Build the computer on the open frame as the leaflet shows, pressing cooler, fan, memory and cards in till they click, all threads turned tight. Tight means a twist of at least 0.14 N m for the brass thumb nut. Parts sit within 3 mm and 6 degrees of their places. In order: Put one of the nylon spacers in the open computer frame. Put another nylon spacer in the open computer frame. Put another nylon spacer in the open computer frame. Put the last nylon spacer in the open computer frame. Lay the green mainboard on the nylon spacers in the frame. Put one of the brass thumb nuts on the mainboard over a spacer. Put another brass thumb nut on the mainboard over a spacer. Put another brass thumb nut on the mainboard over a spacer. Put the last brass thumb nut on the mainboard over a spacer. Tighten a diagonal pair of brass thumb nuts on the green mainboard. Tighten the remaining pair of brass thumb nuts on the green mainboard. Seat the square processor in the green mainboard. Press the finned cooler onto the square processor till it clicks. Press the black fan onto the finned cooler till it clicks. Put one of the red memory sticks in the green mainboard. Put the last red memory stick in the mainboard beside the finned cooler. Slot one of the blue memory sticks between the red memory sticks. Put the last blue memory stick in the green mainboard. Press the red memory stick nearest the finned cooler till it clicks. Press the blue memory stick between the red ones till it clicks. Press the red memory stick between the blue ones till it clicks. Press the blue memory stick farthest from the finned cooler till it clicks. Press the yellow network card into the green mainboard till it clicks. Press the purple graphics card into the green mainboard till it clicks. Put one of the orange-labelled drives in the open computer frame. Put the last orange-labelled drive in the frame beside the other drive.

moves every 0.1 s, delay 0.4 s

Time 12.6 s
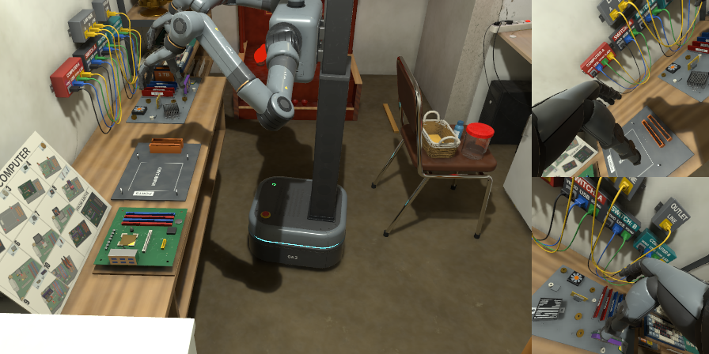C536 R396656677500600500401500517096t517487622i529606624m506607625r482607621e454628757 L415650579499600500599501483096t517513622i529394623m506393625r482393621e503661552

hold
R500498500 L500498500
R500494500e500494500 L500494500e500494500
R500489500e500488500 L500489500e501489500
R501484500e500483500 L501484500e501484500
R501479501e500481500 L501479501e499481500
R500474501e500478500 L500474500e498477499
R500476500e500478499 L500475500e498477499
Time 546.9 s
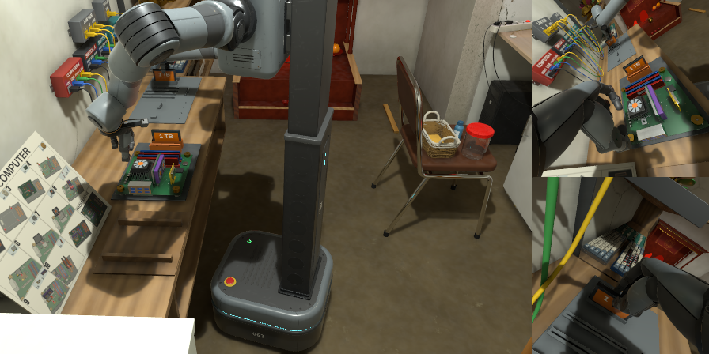C536 R381698721483598508498491600003t516537623i524557625m506556624r487540563e473646658 L395679522498600499522500402016t517476608i526431609m506456575r487460566e444569453

R500494500
R500488500
R501482500r500501499
R501478499
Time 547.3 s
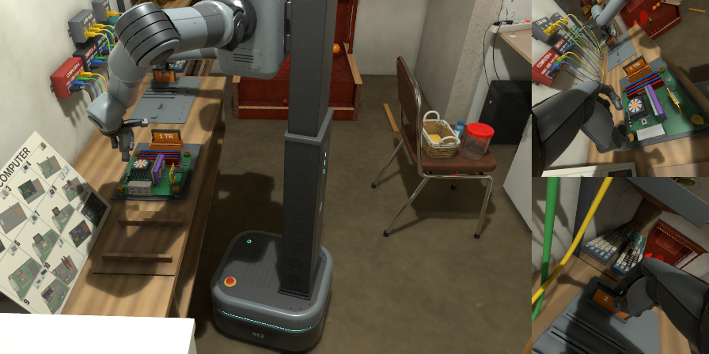C536 R381698721483598508498491600003t516537623i524557625m506556624r487540560e473646658 L395679522498600499522500402016t517476608i526431609m506456575r487460566e444569453

R501476498500499500500
R501477497500498500500
R501478495500496500500e507500505
R502479492500495500500
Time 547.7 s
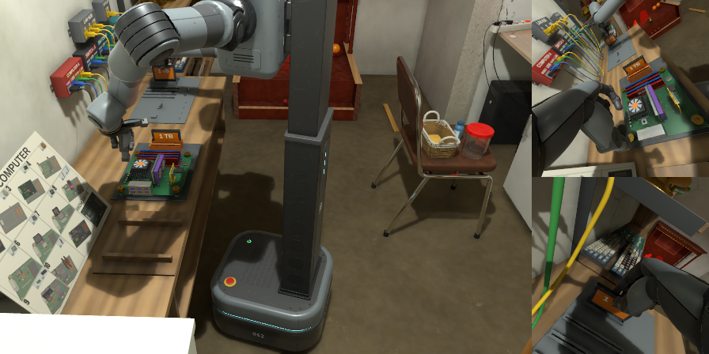C536 R381693721483598508498491600003t516537623i524557625m506556624r487542557e474646658 L395679522498600499522500402016t517476608i526431609m506456575r487460566e444569453

R502480489500493500500
R503482485499491500500
R504483480500487500500
R505486475500484500500
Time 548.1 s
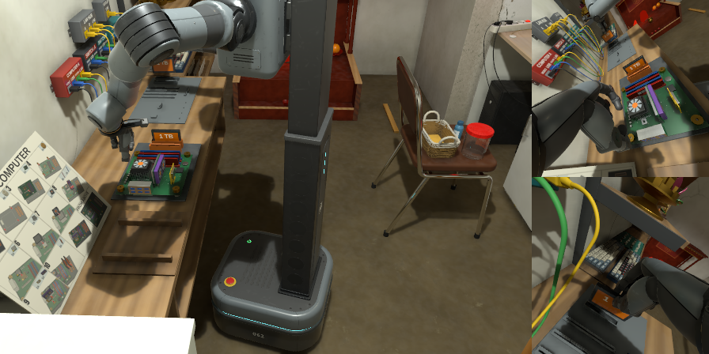C536 R381683719482598508493491599003t516537623i524557625m506556624r487542557e476646659 L395679522498600499522500402016t517476608i526431609m506456575r487460566e444569453

R506489472500482500500
R506493472500481500500
R506497472499481500500
R505499471499481500500e522502503
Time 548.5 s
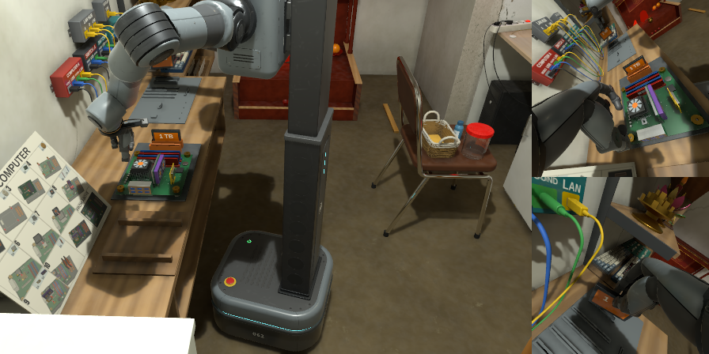C536 R383676712481598505477491597003t516537623i524557625m506556624r487542557e482648660 L395679522498600499522500402016t517476608i526431609m506456575r487460566e444569453

R505500471500481500500e521500504
R506500471500481500500e520500503
R506500471499481500500e518499503
R506500471499481500500e517498504
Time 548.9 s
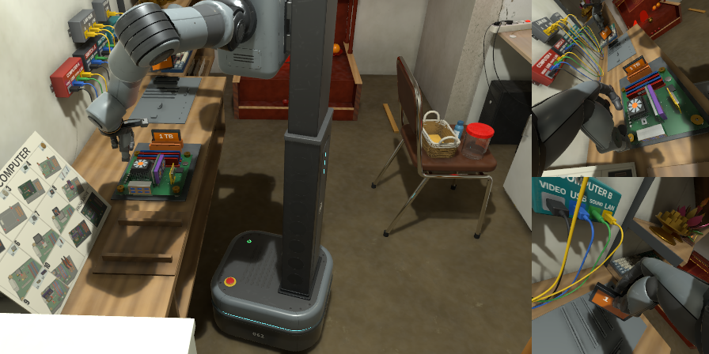C536 R385673699481598499452491587003t516537623i524557625m506556624r487542557e491650659 L395679522498600499522500402016t517476608i526431609m506456575r487460566e444569453

R505499471500481500500e515497505
R505500471500481500500e514496506
R506500471500481500500
R506500471499481500500
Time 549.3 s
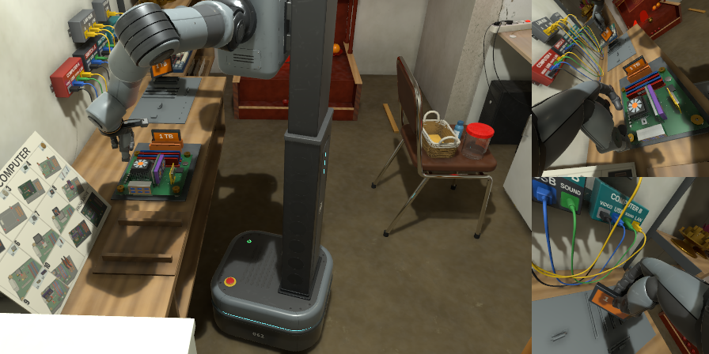C536 R388673687482598494429491570003t516537623i524557625m506556624r487542557e500650661 L395679522498600499522500402016t517476608i526431609m506456575r487460566e444569453

R506499471499481500500
R506500472500481500500
R505500471500481500500
R505500471499481500500
